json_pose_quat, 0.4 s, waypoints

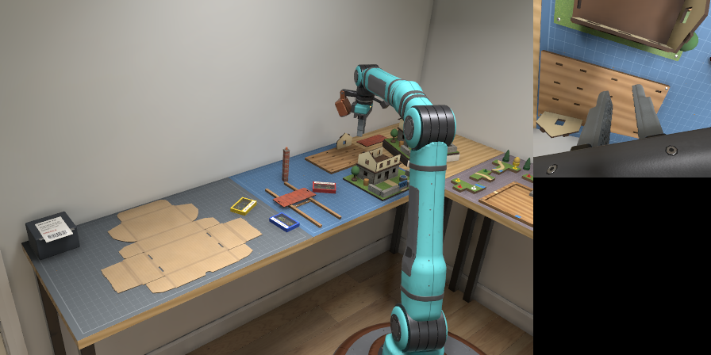R 680 -357 164, -1 0 -100, -49 87 0, 24. Base. Camera -553 1078 942, 69 -55 -47, -61 -79 3
{"arm": {"position": [0.680, -0.357, 0.164], "rotation": [0.002, 0.255, -0.967, -0.002], "gripper": 0.024}, "base": [0.000, 0.000, 0.000]}

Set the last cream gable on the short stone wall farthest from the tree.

{"arm": {"position": [0.763, -0.404, 0.156], "rotation": [-0.001, 0.533, -0.846, 0.001]}}
